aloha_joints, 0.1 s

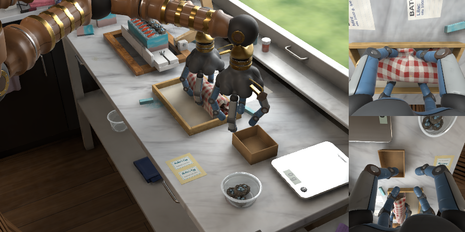R joints -45 90 96 95 91 84 -5, 728 -235 133, 0 0 -100, -71 70 1, 68, tips 0 -44 179, 44 0 179, 0 43 179, -44 0 179. L joints 21 82 -98 77 -97 80 12, 772 46 36, 0 0 -100, 71 -70 0, 77, tips 0 47 179, 48 3 179, -2 -49 180, -48 -3 179. Torso joints 392. Base. Camera 134 -1141 965, 32 73 -61, 90 -43 -4
[0.369, 1.423, -1.711, 1.338, -1.692, 1.398, 0.213, 0.39, 0.000, 0.047, 0.179, 0.048, 0.003, 0.179, -0.002, -0.049, 0.180, -0.048, -0.003, 0.179, -0.793, 1.566, 1.674, 1.657, 1.590, 1.471, -0.085, 0.35, 0.000, -0.044, 0.179, 0.044, 0.000, 0.179, 0.000, 0.043, 0.179, -0.044, 0.000, 0.179, 0.392, 0.000, 0.000, 0.000]

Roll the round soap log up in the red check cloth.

[0.370, 1.415, -1.719, 1.341, -1.700, 1.389, 0.218, 0.31, 0.000, 0.045, 0.178, 0.046, 0.000, 0.178, 0.000, -0.045, 0.179, -0.045, 0.000, 0.178, -0.792, 1.566, 1.674, 1.658, 1.590, 1.471, -0.085, 0.35, 0.000, -0.044, 0.179, 0.044, 0.000, 0.179, 0.000, 0.044, 0.179, -0.043, 0.000, 0.179, 0.392, 0.000, 0.000, 0.000]
